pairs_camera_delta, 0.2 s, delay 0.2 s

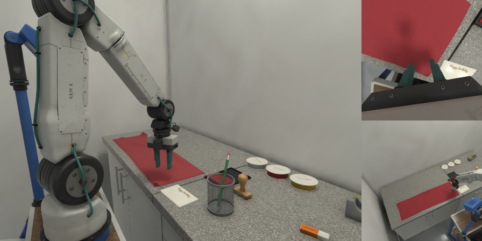R -68 176 867, 3 98 20, 91 6 -41, 40. Camera 402, -3 -98 -20

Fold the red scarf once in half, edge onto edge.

position x=-2 y=+7 z=-4 rotation rx=-5.5 ry=-3.1 rz=+1.5 grip=-40
